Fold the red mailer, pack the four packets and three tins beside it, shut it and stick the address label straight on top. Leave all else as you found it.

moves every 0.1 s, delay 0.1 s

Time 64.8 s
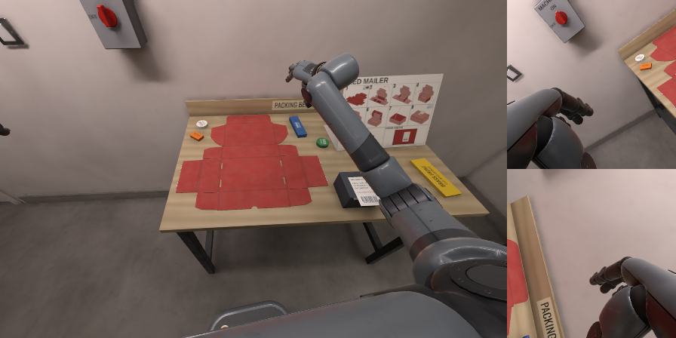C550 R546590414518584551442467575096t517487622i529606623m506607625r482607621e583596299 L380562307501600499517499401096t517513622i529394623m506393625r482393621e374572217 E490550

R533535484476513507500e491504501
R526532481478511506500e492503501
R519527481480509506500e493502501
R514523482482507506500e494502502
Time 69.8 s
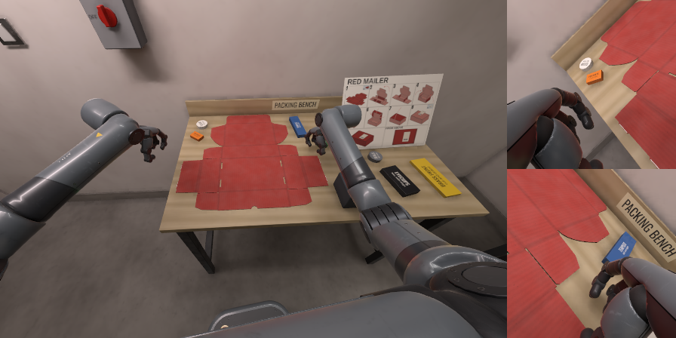C550 R566646397505599485471516594023t517519608i526574609m506544575r487540567e575606294 L419626369498599487490487401024t517481608i526426609m506456575r487460567e388583264 E490550

L523536535500505500500
L522535535500505500500
L522535535499504500500
L517526527500503500500
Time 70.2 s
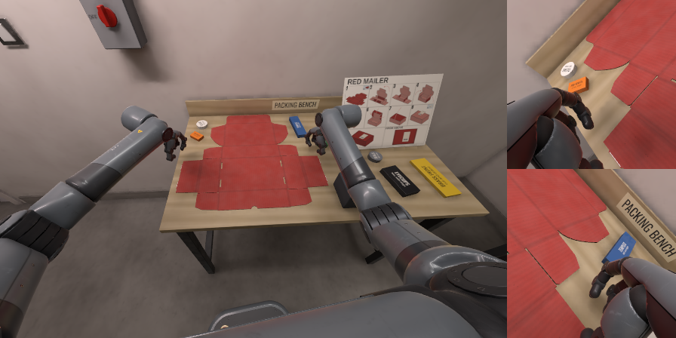C550 R566646397505599485471516594023t517519608i526574609m506544575r487540567e575606294 L428641384498599485483484403024t517481608i526426609m506456575r487460567e402586278 E490550

L509512513501502501500
hold
L500499499
hold
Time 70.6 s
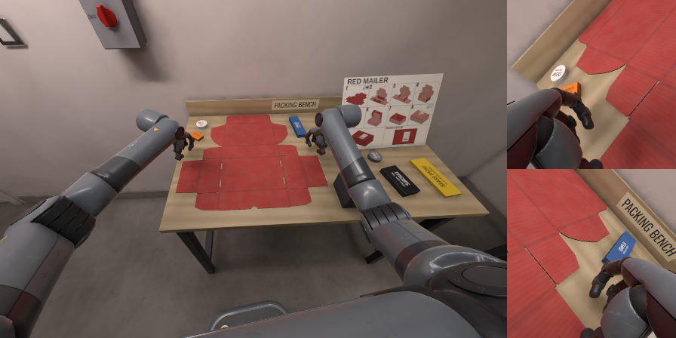C550 R566646397505599485471516594023t517519608i526574609m506544575r487540567e575606294 L432647389497599485481484403024t517481608i526426609m506456575r487460567e411586285 E490550

hold
L501501501
R501500501 L501501501
L501500501
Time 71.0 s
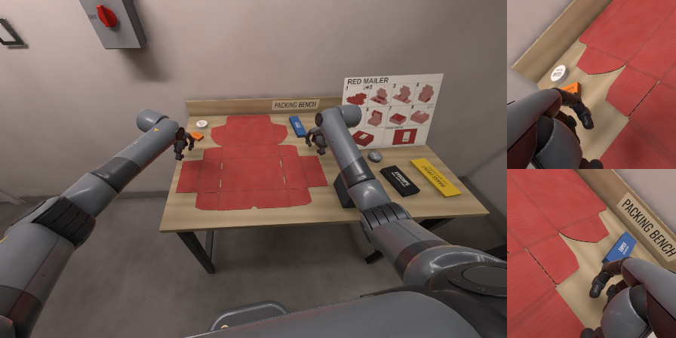C550 R566646397505599485471516594023t517519608i526574609m506544575r487540567e574606294 L432647389497599485481484403024t517481608i526426609m506456575r487460567e411586285 E490550

hold
hold
hold
R499516497 L502517498
R498530495 L504532496
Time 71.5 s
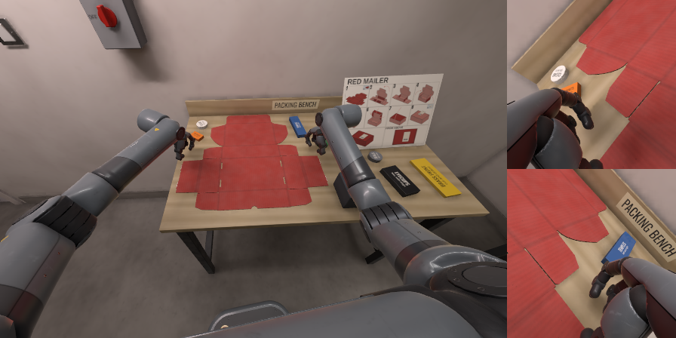C550 R566646397505599485471516594023t517519608i526574609m506544575r487540567e575606294 L432647389497599485481485403024t517481608i526426609m506456575r487460567e411586286 E490550

R498528497 L503530497
R499516500 L501517499
R500507500 L500508500
L500502499500500500500
